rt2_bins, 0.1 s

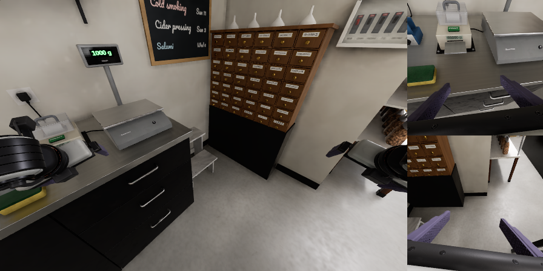R 451 -480 204, 56 -45 -70, -74 -65 -17, 128. L 464 393 203, 61 38 -70, 66 -73 18, 128. Base. Head 0 35. Camera 157 0 534, 82 0 -57, 0 -100 0

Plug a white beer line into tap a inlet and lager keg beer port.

0 128 128 128 128 128 128 0 128 128 128 128 128 127 0 131 128 123 128 128
